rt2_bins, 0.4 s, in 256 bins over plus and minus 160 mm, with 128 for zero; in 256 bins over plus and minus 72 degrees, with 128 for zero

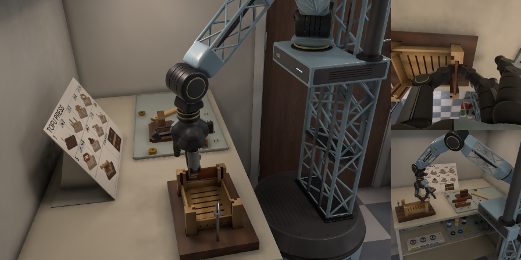R 641 472 109, -1 -8 -100, 1 -100 8, 1, tips 0 -13 175, 30 96 176, 0 11 177, -30 98 176. Camera 752 1290 687, -13 -87 -48, -98 18 -4

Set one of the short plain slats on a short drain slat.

0 128 128 123 128 128 128 255 128 117 133 128 128 128 128 146 138 128 128 128
